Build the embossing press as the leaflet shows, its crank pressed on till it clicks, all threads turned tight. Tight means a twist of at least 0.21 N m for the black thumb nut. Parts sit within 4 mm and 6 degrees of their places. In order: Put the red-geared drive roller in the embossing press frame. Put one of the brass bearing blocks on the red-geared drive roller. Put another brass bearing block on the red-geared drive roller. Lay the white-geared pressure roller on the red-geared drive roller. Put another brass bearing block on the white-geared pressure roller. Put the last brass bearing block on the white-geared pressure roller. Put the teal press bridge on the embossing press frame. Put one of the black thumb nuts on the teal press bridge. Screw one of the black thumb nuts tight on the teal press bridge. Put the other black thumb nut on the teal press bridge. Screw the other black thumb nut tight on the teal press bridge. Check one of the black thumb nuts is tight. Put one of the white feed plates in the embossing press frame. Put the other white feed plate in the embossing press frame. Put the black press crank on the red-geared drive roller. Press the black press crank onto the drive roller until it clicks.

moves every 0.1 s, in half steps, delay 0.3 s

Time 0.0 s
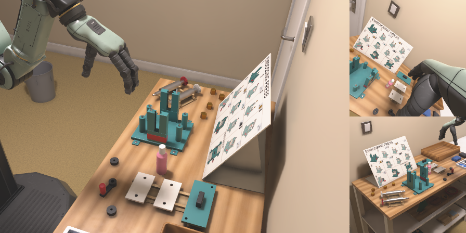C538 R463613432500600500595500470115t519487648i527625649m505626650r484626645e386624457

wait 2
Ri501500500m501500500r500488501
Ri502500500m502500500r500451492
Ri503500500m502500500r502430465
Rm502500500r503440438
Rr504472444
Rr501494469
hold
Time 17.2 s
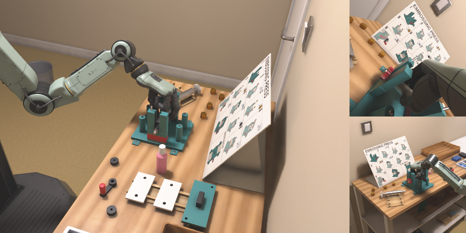C538 R499676476509596472595483473022t520535648i531577650m508577650r486551567e391668482

hold
hold
Rt513489500i501508499m501508499r499499507
Rt513483499i500507499m501507498
Rt513479499i500507499m501507498r499499507
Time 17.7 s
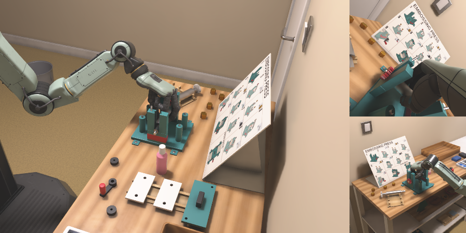C538 R499676476509596472595483473022t520535648i531577650m508577650r486551567e390668482

R499504502t507488500i499507501m500510501r499500507
Rt498503501i498503501m498506502r499500508
Rt495510501i498501501m497503502r499501508
Rt494509501i498498501m497499501r500501508
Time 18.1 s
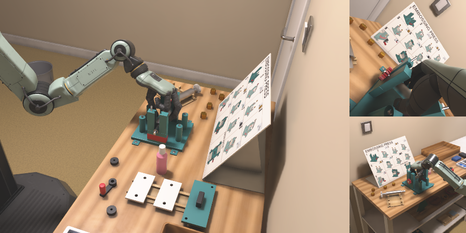C538 R499675476510596472595482473047t533518648i531584648m509584648r485550575e391668482

R498500499t496505500r500502508
Rt498502500i499499500m499499500r500502508
Rr500503508
Rr500504508
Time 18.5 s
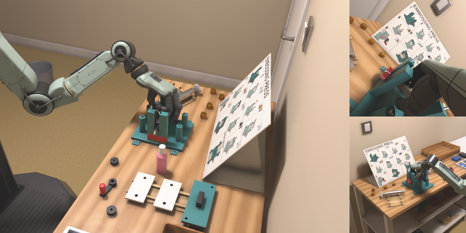C538 R499676476509596472595483473042t529526649i528586650m506589650r485551586e390668482

Rr500504508
Rr500505508
R500496500r500505508
R500492500r500506508
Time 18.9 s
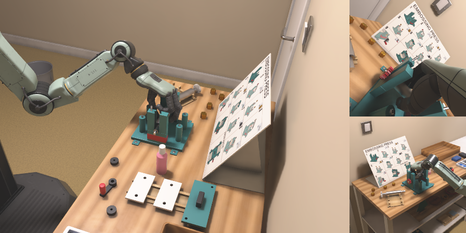C538 R499676476509596472595483473040t528527649i528585650m506588650r485554596e390668482

R498478504r500506508
R498464506r500506507
R497450507r500504506
R499442508r500503505
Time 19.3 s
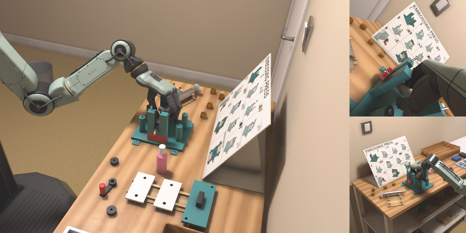C538 R499675476509596472595483473040t528527649i528585650m506588650r484561606e391668482

R499438508r500502505
R499436508r500502505
R500436511499496497500r500501504
R503438512497490492500r500501504
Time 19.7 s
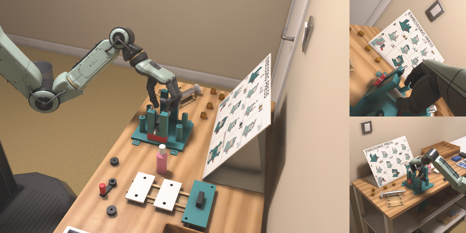C538 R499664478510596472595483473040t528527649i528585650m506588650r485566614e395665483

R513440516494478484500r500501504
R524446521490466478500r500502504
R533460525487454475500r500502504
R543474527482444475500r500502504
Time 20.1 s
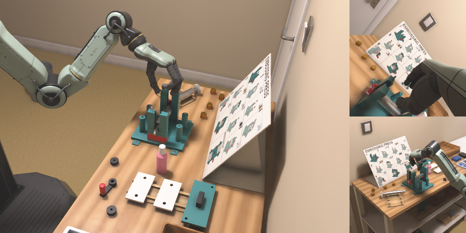C538 R499649480516594471595478479040t528527649i528585650m506588650r485568620e401662485

R549488527478440480500r500502504
R553504529477438484500r500502504
R553514529477438488500r500502504
R551520528475438492500r500502504
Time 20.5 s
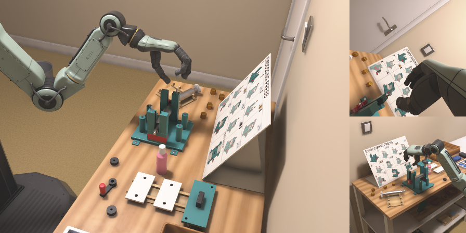C538 R509641486542586471591461518040t527527649i528585650m506588650r485571626e399663483

R552526526474440495500r500502504
R551534524472440499500r500503504
R545544521472438503500r500503504
R542554518473438508500r500503504
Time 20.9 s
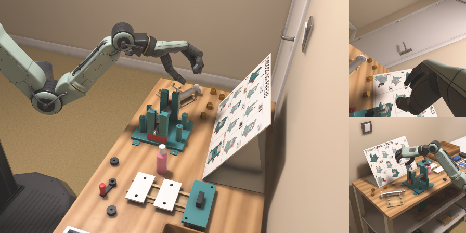C538 R521644493560577479568464563040t528527649i528585650m506588650r485573631e401663478

R534562512477442512500r500503504
R525566508480450516500r500504503
R517568505484456517500r500504503
R512568503488464519500r500504503
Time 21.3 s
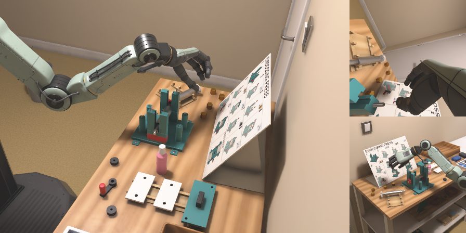C538 R531654498564576491533483593040t527527649i528585650m506588650r485577636e411655474

R509568499490470519500r500503503
R509560499492480514500r499503503
R509550499494488508500r499503503
R504534502r500504503
